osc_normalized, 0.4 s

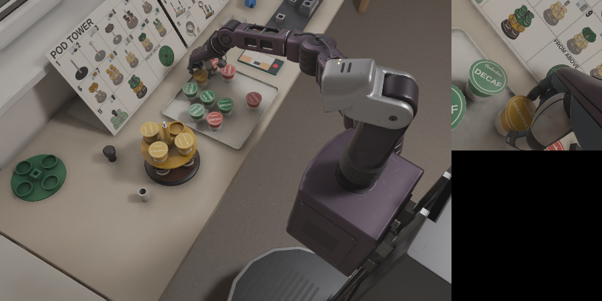R 655 -260 50, 0 0 -100, 91 42 0, 26, tips 13 12 104, 13 64 106, 6 37 60, -8 33 53, -18 33 49. Base. Camera -1 396 999, 36 -42 -83, -77 -64 0

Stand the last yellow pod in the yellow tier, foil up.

[-0.060, 0.114, 0.465, 0.001, -0.001, -0.015, 0.75, 0.000, 0.017, -0.006, -0.002, -0.013, -0.006, 0.000, 0.001, -0.024, 0.000, 0.000, -0.007, 0.002, 0.001, -0.017, 0.000, 0.000, 0.000]
